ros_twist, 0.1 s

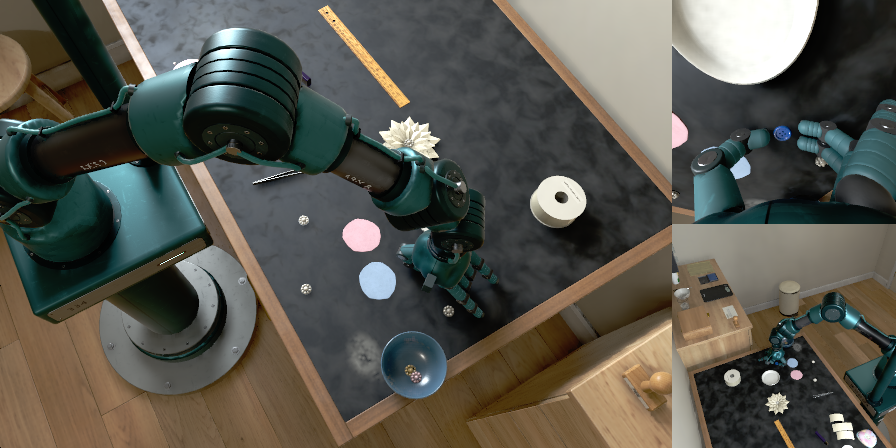R 408 523 1, 1 1 -100, 83 56 1, 31, tips 0 -25 128, 35 102 129, 12 23 131, -12 23 131, -35 101 131. Camera 583 220 962, -33 19 -92, 49 87 0

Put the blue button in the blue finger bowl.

twist: {linear: {x: 0.002, y: 0.000, z: 0.004}, angular: {x: 0.00, y: 0.00, z: 0.00}}
gripper: {position: 0.020}
thumb: {thumb_x: 0.000, thumb_y: 0.010, thumb_z: 0.000}
index: {index_x: 0.000, index_y: 0.000, index_z: 0.000}
middle: {middle_x: 0.000, middle_y: 0.000, middle_z: 0.000}
ring: {ring_x: 0.000, ring_y: 0.000, ring_z: 0.000}
little: {little_x: 0.000, little_y: 0.000, little_z: 0.000}
